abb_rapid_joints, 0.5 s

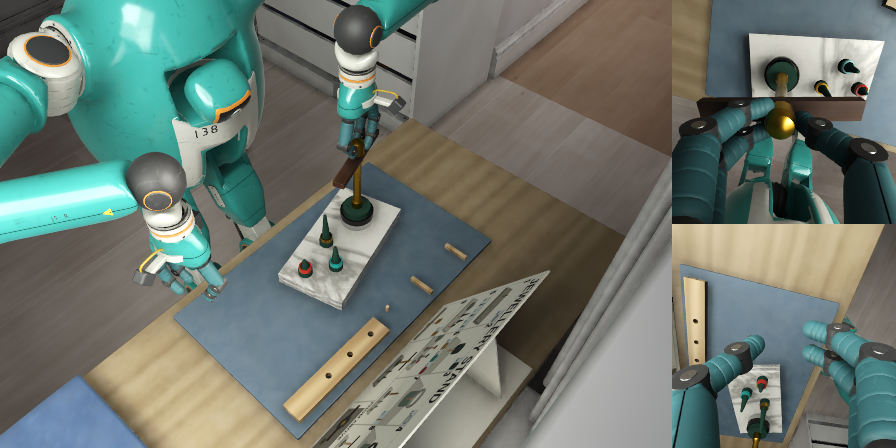R joints 79 80 -58 119 96 -91 -139, 403 -273 223, 0 0 -100, -96 -28 0, 32, tips 0 -25 145, 12 24 147, -12 24 146. L joints 95 56 -65 117 -83 94 6, 392 108 244, 0 -1 -100, 25 -97 1, 14, tips 0 16 144, 12 -16 146, -12 -15 146. Torso joints 470. Base. Camera 915 -479 980, -45 45 -77, 73 69 -2
T_ROB_R: MoveAbsJ [79.3,80.4,-58.5,118.8,96.4,-90.9,-139.2], vmax, fine, tool0;
T_ROB_R: g_MoveTo 32.4;
T_ROB_R: Set_thumb [0.0,-25.5,145.4];
T_ROB_R: Set_index [11.5,24.2,146.5];
T_ROB_R: Set_middle [-11.5,23.8,146.1];
T_ROB_L: MoveAbsJ [94.5,55.8,-65.1,116.6,-82.8,93.8,6.2], vmax, fine, tool0;
T_ROB_L: g_MoveTo 14.4;
T_ROB_L: Set_thumb [0.0,15.6,144.5];
T_ROB_L: Set_index [11.5,-16.3,145.9];
T_ROB_L: Set_middle [-11.5,-15.3,145.8];
Set_torso [470.0];
Set_base [0.0,0.0,0.0];

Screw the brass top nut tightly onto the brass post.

T_ROB_R: MoveAbsJ [79.5,80.5,-58.3,118.8,96.5,-91.0,-139.2], vmax, fine, tool0;
T_ROB_R: g_MoveTo 32.5;
T_ROB_R: Set_thumb [0.0,-24.9,145.5];
T_ROB_R: Set_index [11.5,23.6,146.4];
T_ROB_R: Set_middle [-11.5,23.9,146.0];
T_ROB_L: MoveAbsJ [92.9,55.4,-62.7,116.6,-82.8,95.4,-57.9], vmax, fine, tool0;
T_ROB_L: g_MoveTo 0.5;
T_ROB_L: Set_thumb [0.0,-5.4,134.5];
T_ROB_L: Set_index [11.5,1.0,139.1];
T_ROB_L: Set_middle [-11.5,3.5,137.0];
